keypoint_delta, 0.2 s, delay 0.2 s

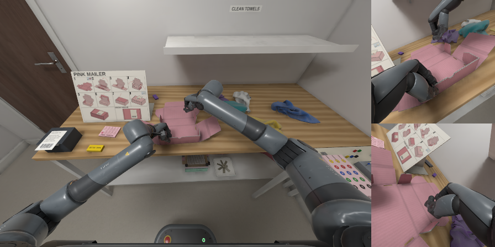R 23 458 543, -6 100 7, -60 -9 79, 0, tips 40 64 102, 25 42 65, 6 40 65, -15 73 120. L -87 508 386, 34 94 -1, -5 1 -100, 0, tips 17 -38 123, 24 -52 124, 6 -51 122, -13 -50 121. Base. Head 0 46. Camera 563, 0 72 70, 100 0 0

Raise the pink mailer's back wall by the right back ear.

R508499500511499516503499507t500501499i500500500m500500500r500500500 L500504501500500498500500498t502479491i499515493m500505498r500501499 E499500
